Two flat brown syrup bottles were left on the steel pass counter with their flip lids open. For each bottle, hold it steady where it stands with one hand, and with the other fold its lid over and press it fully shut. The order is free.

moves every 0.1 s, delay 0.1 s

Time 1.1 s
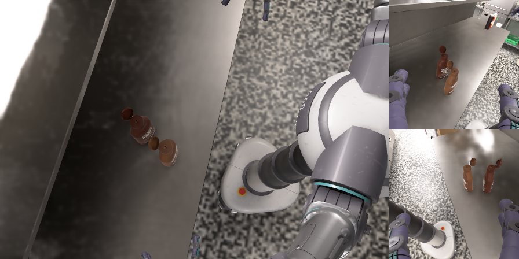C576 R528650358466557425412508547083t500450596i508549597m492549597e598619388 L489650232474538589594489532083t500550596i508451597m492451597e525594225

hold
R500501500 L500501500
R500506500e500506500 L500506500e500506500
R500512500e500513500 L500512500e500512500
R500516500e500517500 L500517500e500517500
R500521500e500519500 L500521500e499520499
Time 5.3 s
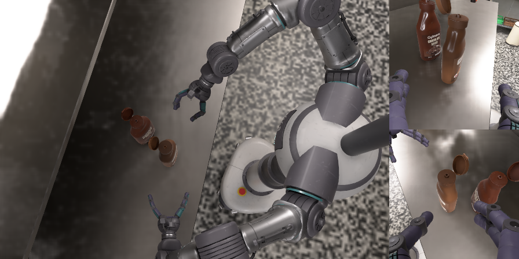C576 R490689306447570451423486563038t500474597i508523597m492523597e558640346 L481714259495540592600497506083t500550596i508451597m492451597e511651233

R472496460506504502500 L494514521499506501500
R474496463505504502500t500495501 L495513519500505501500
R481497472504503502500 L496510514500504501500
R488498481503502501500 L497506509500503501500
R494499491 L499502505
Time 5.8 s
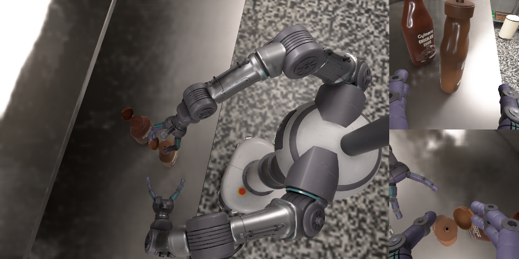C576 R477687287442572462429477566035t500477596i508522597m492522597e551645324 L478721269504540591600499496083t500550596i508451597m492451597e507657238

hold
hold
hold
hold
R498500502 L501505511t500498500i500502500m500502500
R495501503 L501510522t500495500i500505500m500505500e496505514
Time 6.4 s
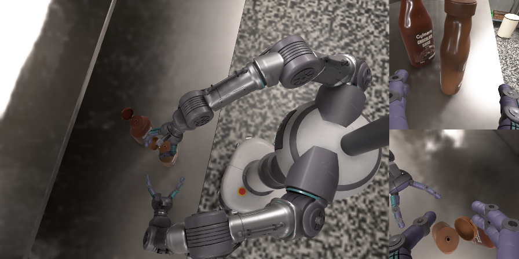C576 R475687286442572463429477566035t500477596i508523597m492523597e550646323 L478721270504540591600500496083t500550596i508451597m492451597e506658239

R493503504 L501512529t500495500i500505500m500505500e495507518
R492504505 L502513532t500495500i500505500m500505500e495509517
R492506504 L502513529t500496500i500504500m500504500
R492507504 L501511524t500496500i500504500m500504500
R493508503 L501508518i500504500m500504500
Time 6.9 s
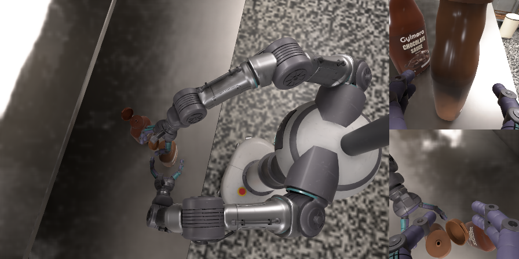C576 R471690288442572463429477566035t500477596i508523597m492523597e547650324 L479728286504540591600500496073t500543596i508458597m492458597e504662247

R495509503 L501505511t500497500i500504500m500504500
R497510502 L501502505i500504500m500504500
R497511502 Lt500497500i500504500m500504500
R498511501 Lt500497500i500504500m500504500
R499511500 Lt500497500i500504500m500504500
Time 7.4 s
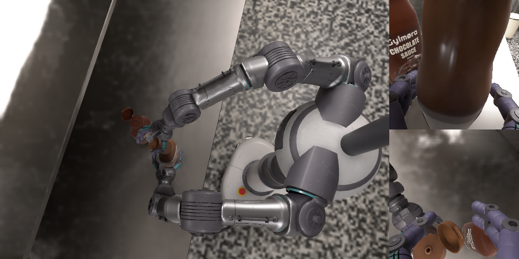C576 R469695289442572463429477567035t500477596i508523597m492523597e545654325 L479730290504540591600500496063t500538596i508464597m492464597e503663249

R500511500 Lt500497500i500504500m500504500
R500510500 Lt500497500i500505500m500505500
R500508500 Lt500497500i500505500m500505500
R500505500 Lt500497500i500505500m500505500
Lt500497500i500505500m500505500
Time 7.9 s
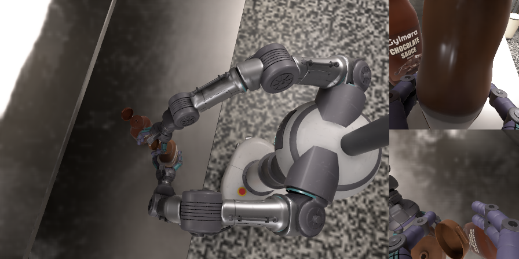C576 R468701289442572463429477566035t500477596i508523597m492523597e544656325 L479730290504540591600500496053t500534596i508470597m492470597e503663249

R501500500 Lt500496500i500505500m500505500
Lt500496500i500505500m500505500
Lt500496500i500505500m500500499
Lt500497500i500505500m500499500
Lt500498500i500502500m500502500
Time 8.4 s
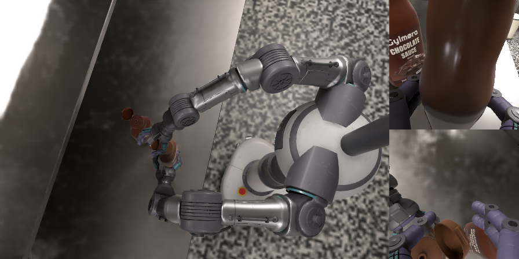C576 R468701289442572463429477566035t500477596i508523597m492523597e544656325 L479730290504540591600500496044t500530596i508476597m492473597e503663249

Lt500493499i500506499m500507499
Lt500488498i500510498m500511498
Lt500487498
Lt500486498i500512498m500511499
R502500500 Lt500486498
R505499499
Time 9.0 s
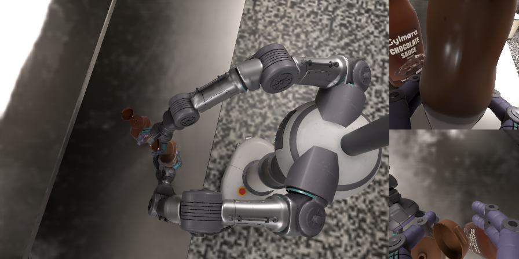C576 R469701289442572463429477566035t500477596i508523597m492523597e544656325 L479730290504540591600500496041t500529596i508477597m492476597e503663249

R509497498
R512494498
R514492497
R516493496
R517496496
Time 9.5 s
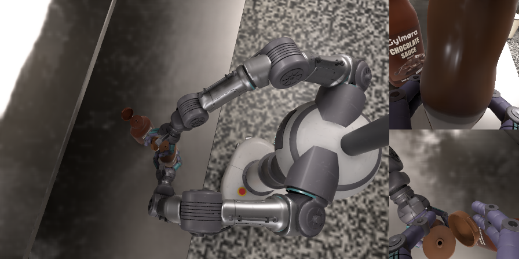C576 R475698288441572463429477567035t500477596i508523597m492523597e548648325 L479730290504540591600500496041t500529596i508477597m492476597e503663249

R517500496
R517503496
R516507496
R513510496
R509510497
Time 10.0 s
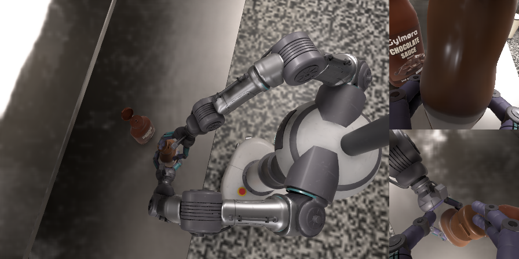C576 R484701286441572463429477567035t500477596i508523597m492523597e553643324 L479730290504540591600500496041t500529596i508477597m492476597e503663249

R505508498
R501507499
R500507500500500500500
R499508501
Rm500498501
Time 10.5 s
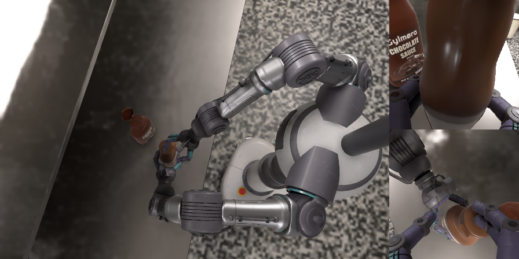C576 R485703285440571463430475567036t500477596i508523597m492524596e553643323 L479730290504540591600500496041t500529596i508477597m492476597e503663249

R499507500
hold
Rm500497502
Rm500496502
R499505501499500498500t500497500i500503500m500499502 Lt500491499i500507499m500507499
R500500502497500499500t500493500i500507500m500504502 Lt500499500i500501500m500501500
R501496505495500501500t500490500i500510500m500509502 Lt500501500i500499500m500499500
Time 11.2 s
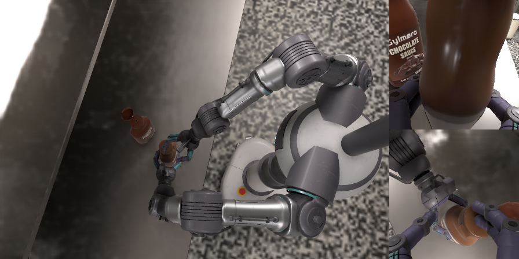C576 R485703285440571463430475567038t500475596i508524597m492524596e553643323 L479730290504540591600500496042t500529596i508476597m492475597e503663249

R503493512493501503500t500489500i500512500m500514501
R506493517491501504500t500488500i500512500m500513500 Lt500501500i500499500m500499500
R507498520491501504500t500488500i500512500m500512499 Li500498500m500498500
R506504522492501504500t500488500i500512500m500511499 L500498497499499500500t500504500i500496500m500496500
R504508521492501504500t500490500i500511500m500510499 L501493487498495499500t500506500i500490500m500491500
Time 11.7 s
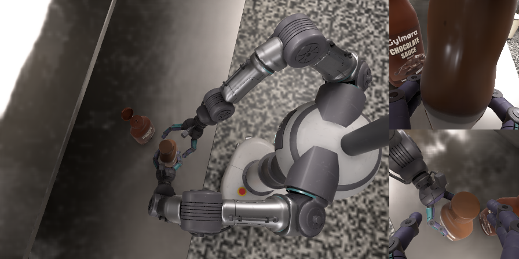C576 R487701293435561455432480571071t500459597i508541597m492541598e553643339 L479730290504540591600500496046t500532596i508475597m492474597e504663248

R503509520492501505500i500507499 L504485477496491498500t500509500i500488500m500489500
R502511520492501505500e498516531 L509471472494487497500t500510500i500487500m500488500e519461488
R501511520492501504500e498520530 L512458476493484497500t500507500e531450493
R499511519493501504500 L510450487493483497500t500502500e540448502
R497512518493501504500 L504448500493482496500e546453514
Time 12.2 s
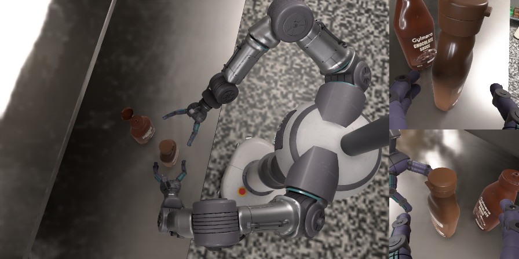C576 R488706304430548447435486575083t500450596i508549597m492550597e552653357 L483715278485549586598496519072t500543596i508460597m492460597e517641244

R495512518492501504500 L494450513493482496500e545464525
R493512517492501505500 L483455523493483496500e538477533
R492513515493501505500 L474463530493483496500e526490538
R491513514493501504500 L469471534494483496500e516501541
R490513513493501504500 L466479538494483496500
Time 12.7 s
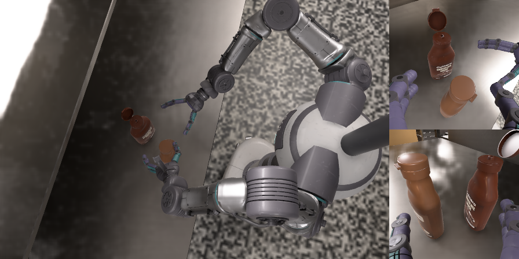C576 R485713313425534443437491577083t500450596i508549596m492550597e553672370 L474691288463562569586494551072t500542596i508459597m492459597e534631263

R489513512493501504500 L465487541493482496500e497517535
R489513510492500504500 L465493542493482496500e490522531
R490512509493500504500 L467498542494482497500e486528531
R491513509494501504500 L471503543495483497500e483534529
R492512509494501504500 L478505539495486497500e482537523
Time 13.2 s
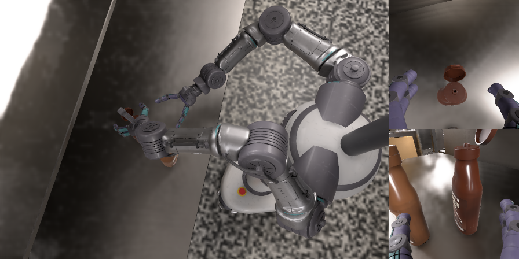C576 R479720319423520440438497579083t500450596i508549596m492550597e558701373 L455687311449573545564498576072t500542596i508459597m492459597e529645281

R494509508496501503500 L486505529496489498500e484531515
R497505505497501502500 L492504518498492499500e489521508
R499502501 L497502508
L500500502
hold
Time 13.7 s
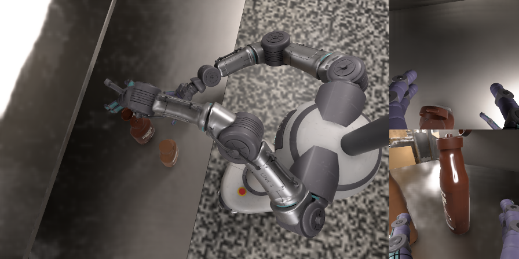C576 R476724322421514440440500580083t500450596i508549596m492550597e562714368 L449689322445577533553500585072t500542596i508459597m492459597e524655285

hold
L500499500
hold
R500499499
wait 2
R491500492i500498500m500499500 L500500501t500499500
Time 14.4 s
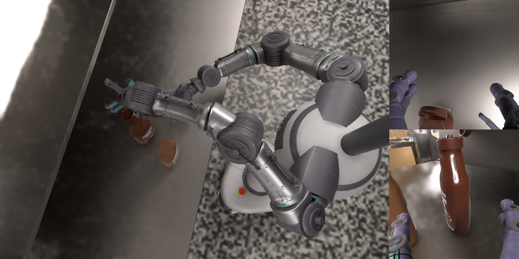C576 R476724322421514440440500580083t500450596i508549596m492550597e562714368 L449689322445577534553500585072t500542596i508459597m492459597e524655285

R482502485t500504499i500495500m500495500 L500501502t500495500i500503500m500503500
R475503481t500505500i500494500 L500502503t500492500i500506500m500507500
R473504480i500495500m500496500 L500503503t500489500i500510500m500510500e497502498
R475503481t500504500i500495500m500496500 L500504503t500491500i500510500m500511500e496502497
R479503484i500495500m500496500 L499504502t500494500i500510500m500511500e497502498
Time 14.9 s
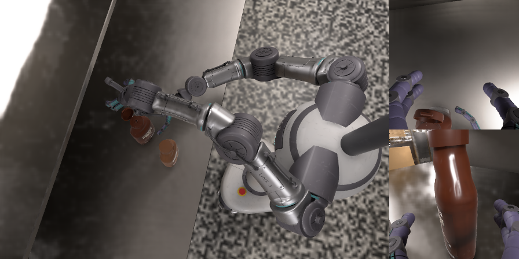C576 R464726312421514440439500580076t500456597i508542597m492543597e551715352 L449691324445577534553500585053t500532596i508467597m492468597e523656285

R485502488t500503500i500495500m500496500 L500505502t500496500i500510500m500509500e498501499
R491502492t500503500i500495500m500496500 L500506501t500496500i500504500m500504500
R496501496i500495500m500496499 L500506501t500494500i500504500m500503500
Rt500503499i500495500m500496499 L500505501t500501500i500504499m500504499
Rt500503499i500495500m500496500 L501505500t500500499i500502500m500502500
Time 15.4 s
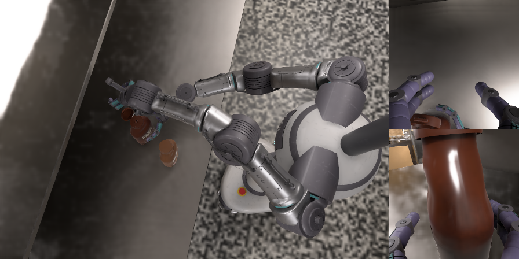C576 R459727308421514440439500580064t500460597i508535597m492537597e547713344 L449694324445577534553500585038t500526596i508476597m492476597e522657285

Rt500503499i500495500m500495500 L501505500t500499500i500501500
Rt500503500i500495500m500494500 L500505500t500493499i500503499m500503499e497499497
Rt500504500i500495500m500495500 L500505500t500499500i500500499m500499500e497499496
Rt500504500i500495500m500495500 L500503500t500499500m500499500e498499498
Rt500504500i500495500m500495500 L500502500i500499500e499500499
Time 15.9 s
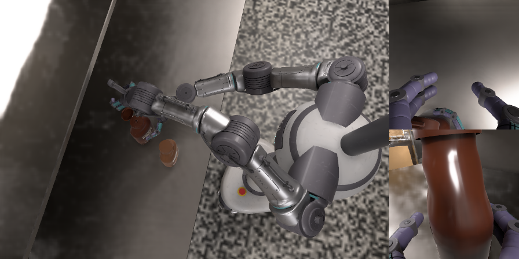C576 R459727308421514440440500580053t500465596i508528597m492530597e547713344 L449697324445577534553500585035t500524596i508478596m492478597e521657284

Rt500504500i500498500m500495500
Rt500504500i500501500m500495500
Rt500504500i500501500m500495500
Rt500504500m500501500
Rt500500501m500499500
Rt500505500i500496500m500496500
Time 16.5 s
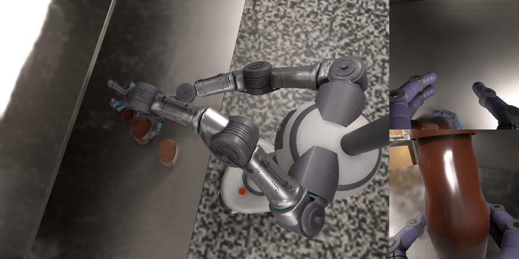C576 R459727308421514440440500580046t500470596i508528597m492527597e547713344 L449697324445577534553500585035t500524596i508478596m492477597e521657284

Rt500510499i500492499m500491499
Rt500514498i500489499m500489499
Ri500491499m500489498
Rt500514497i500490498m500488498 L501499500
L503499497
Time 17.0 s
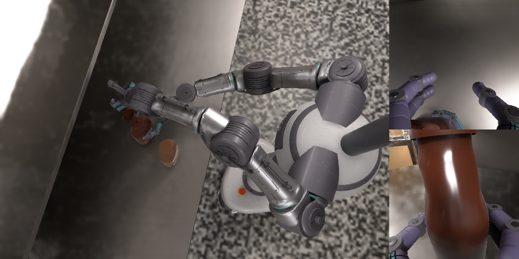C576 R459727308421514440440500580043t500471596i508525597m492525597e547713344 L449697324445577534553500585035t500524596i508478596m492477597e521656284

L507498495
Rt500514498 L511496492e508482493
L513493490e509478490
L514494488e510479489
L515497488e510481490
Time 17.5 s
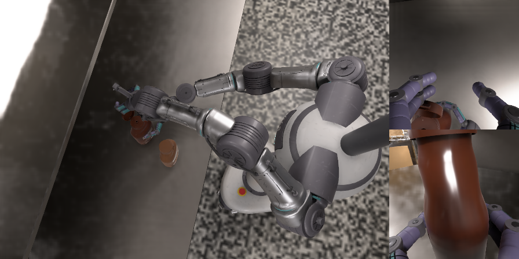C576 R459726308421514440440500580042t500471596i508525596m492525597e547713344 L454695320445577534553500585035t500524596i508478596m492477597e526647280

L515501487
L514505487
L512509489
L510512490
L507512492
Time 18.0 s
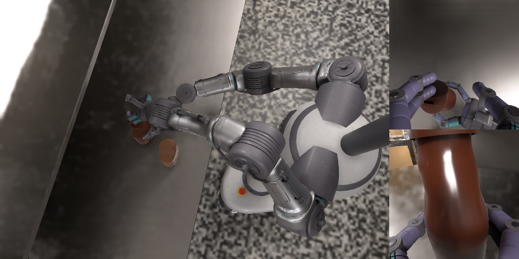C576 R459727308421514440440500580042t500471596i508525596m492525597e547713344 L461697314445577534553500585035t500524596i508478596m492477597e529640276

L504510495
L501508498
L500507500
L500507500
L499506501
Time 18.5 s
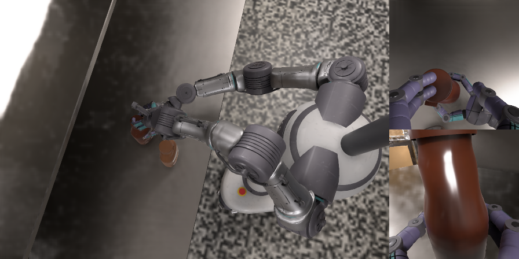C576 R459726308421514440440500580042t500472596i508525596m492525597e547713344 L463701312445576534552501585035t500524596i508478596m492478596e529640275

L499506501
hold
Lm500499502
Lm500498503
Rt500512499i500492500m500491499 L499505501t500502500i500498500m500496503
Rt500504500i500497500m500496500 L499500501t500505500i500494500m500492503
Rt500499500i500501500m500501500 L499494501t500508500i500491500m500486502
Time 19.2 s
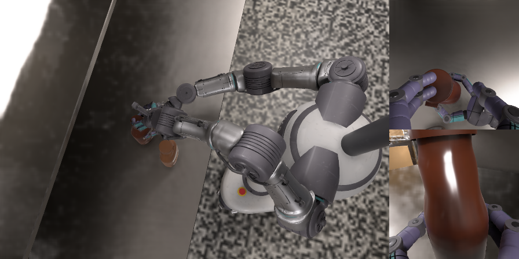C576 R459726308421514440440500580043t500471596i508525597m492525597e547713344 L463701312445576533553501585036t500525596i508477596m492478596e529640275

L500487500t500510500i500489500m500481500
Ri500501500m500501500 L502481499t500512500i500488500
Rt500499500i500501500m500501500 L503480498t500512500i500488500m500491499
Rt500498500i500503500m500503500 L504480497t500512500i500488500m500493499
R504499504t500494500i500507500m500507500 L505481497t500512500i500488500m500492500
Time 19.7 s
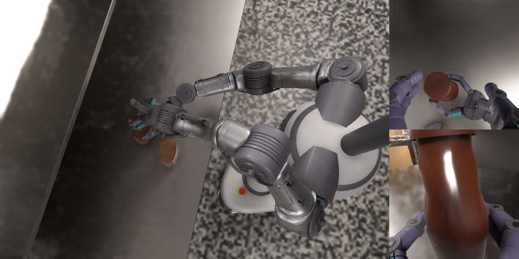C576 R459726308421514440440500580047t500469596i508527597m492527597e547713344 L463693311445577534553500585069t500540596i508461597m492459597e533637274

R509498509t500492500i500510500m500510500 L506481497m500493500
R516497516t500490500i500512500m500512500 L507481496
R522496522t500489500i500512500m500512500 L508483495
R526493524t500489500i500512500m500512500 L508484495
R526490525t500492500i500510500m500510500 L508485495
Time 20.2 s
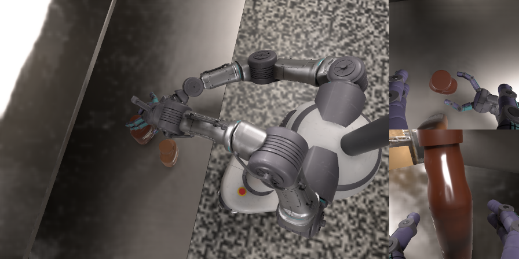C576 R467725317421514440440500580074t500456596i508541597m492542597e555714360 L467683309445577534553500585083t500550596i508451597m492451597e539633271

R522490520 L507489496
R516491514t500498500m500502500 L505493497
R508494507 L503496498
Re503501502
R500499500
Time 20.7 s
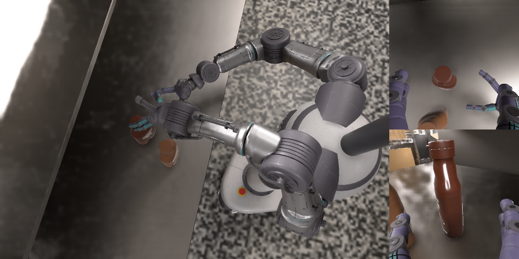C576 R476721325421514440440500580083t500450596i508549597m492549597e561712370 L470679308445577534553500585083t500550596i508451597m492451597e542631270

hold
hold
hold
hold
L500500500
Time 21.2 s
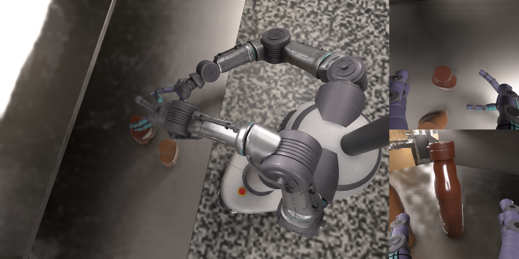C576 R475721325421514440440500580083t500450596i508549597m492549597e561712370 L470679308445577534553500585083t500550596i508451597m492451597e542631270

hold
hold
hold
hold
hold
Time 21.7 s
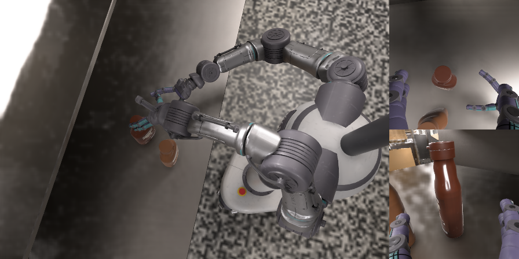C576 R475721325421514440440500580083t500450596i508549597m492549597e561712370 L470679308445577534553500585083t500550596i508451597m492451597e541631270

done
